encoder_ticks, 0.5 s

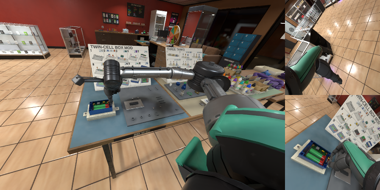R joints 104 59 -92 123 55 -87 85, 508 -199 75, 3 -2 -100, 94 -35 4, 10, tips 15 29 124, 15 63 125, 7 45 63, -10 42 56, -22 42 51. L joints 110 67 -60 106 69 -112 57, 477 360 297, 0 0 -100, -85 -53 0, 96, tips 15 12 123, 21 -106 124, 4 -106 125, -13 -107 122, -28 -104 102. Torso joints 227. Base. Head -40 30. Camera 133 -58 393, 58 -56 -59, -64 -76 9
3230,2718,998,3445,2672,1059,3015,10,15,29,124,15,63,125,7,45,63,-10,42,56,-22,42,51,3302,2814,1362,3250,2831,770,2702,96,15,12,123,21,-106,124,4,-106,125,-13,-107,122,-28,-104,102,227,0,0,2048,1589,2389

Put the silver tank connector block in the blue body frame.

3229,2719,998,3447,2671,1059,3016,0,17,48,119,19,45,119,7,45,63,-11,42,56,-22,42,51,3302,2814,1362,3250,2831,769,2702,96,15,12,123,21,-106,124,4,-106,125,-13,-107,122,-28,-104,102,227,0,0,2048,1590,2389
